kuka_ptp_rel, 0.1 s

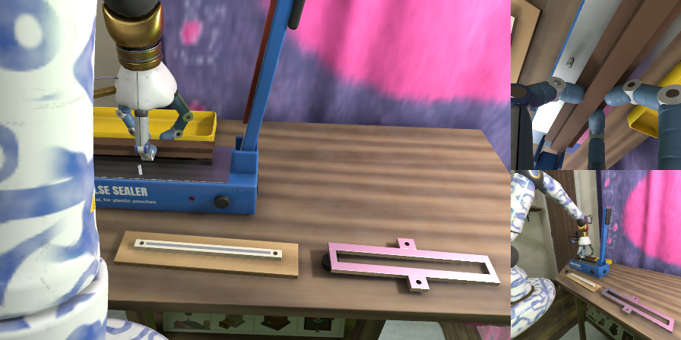R joints 2 21 16 106 -8 53 9, 487 86 98, 1 0 -100, 99 16 1, 22, tips 0 -21 132, 15 10 131, -15 10 131. Torso joints 447. Base. Camera -34 -162 527, 75 12 -65, 18 -98 3

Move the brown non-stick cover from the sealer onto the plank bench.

PTP_REL {A1 0.06, A2 -0.17, A3 0.01, A4 0.26, A5 0.04, A6 -0.10, A7 -0.05}
GRIP(7.4)
